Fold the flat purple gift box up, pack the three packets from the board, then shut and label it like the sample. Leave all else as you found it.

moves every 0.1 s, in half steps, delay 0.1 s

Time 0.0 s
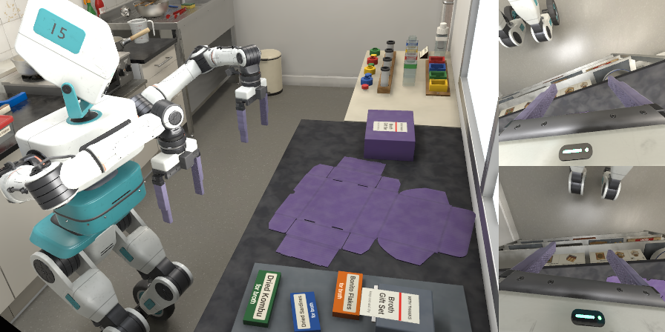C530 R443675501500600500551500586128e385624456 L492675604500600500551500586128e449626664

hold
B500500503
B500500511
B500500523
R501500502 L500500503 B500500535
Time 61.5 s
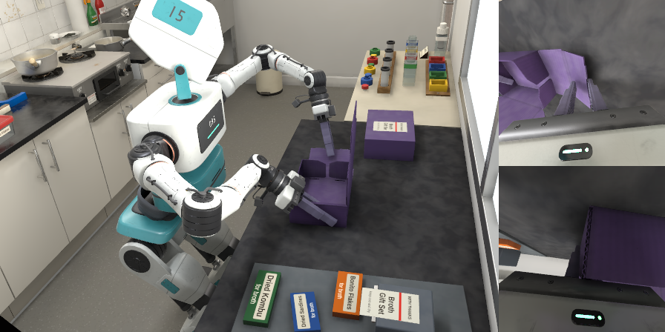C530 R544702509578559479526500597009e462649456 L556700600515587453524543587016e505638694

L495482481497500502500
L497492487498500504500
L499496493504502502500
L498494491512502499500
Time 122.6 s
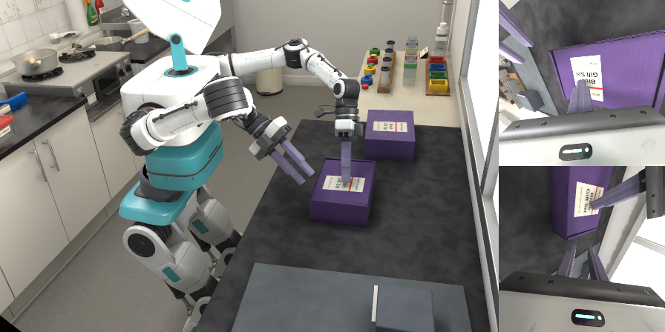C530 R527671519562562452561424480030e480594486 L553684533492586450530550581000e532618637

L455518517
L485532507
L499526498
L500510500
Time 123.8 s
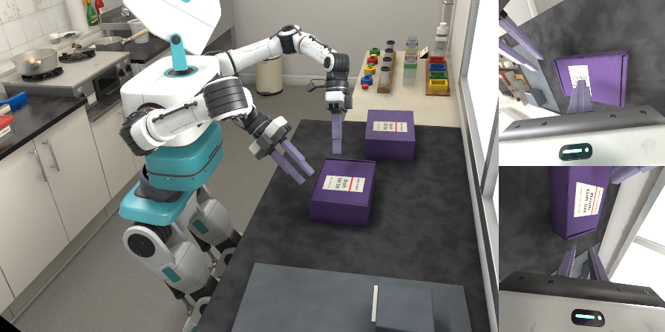C530 R527671519562562452561424480030e480594486 L553670552493586449530550581000e528612654

L512490539e493502526
Le498500507
hold
hold
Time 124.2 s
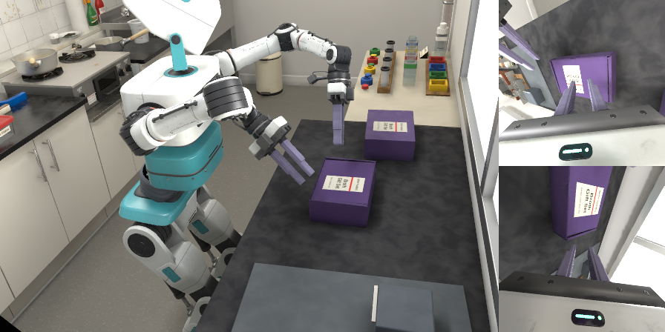C530 R527671519562562452561424480030e480594486 L555668559493586450530550581030e526612661

hold
hold
hold
hold
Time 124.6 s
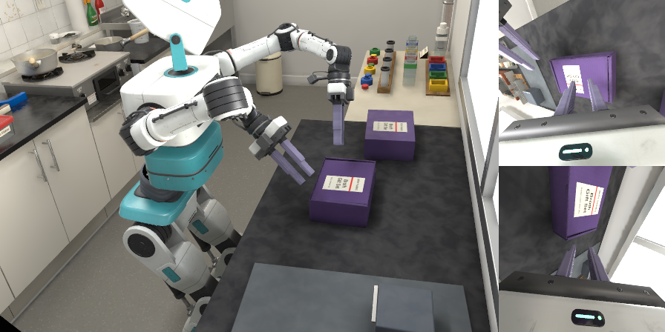C530 R527671519562562452561424480030e480594486 L555668559493586450530550581030e526611660

hold
hold
hold
hold
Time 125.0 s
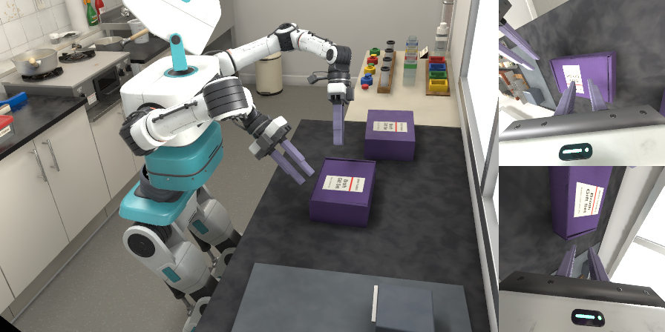C530 R527671519562562452561424480030e480594486 L555668559493586450530550581030e526611660

done
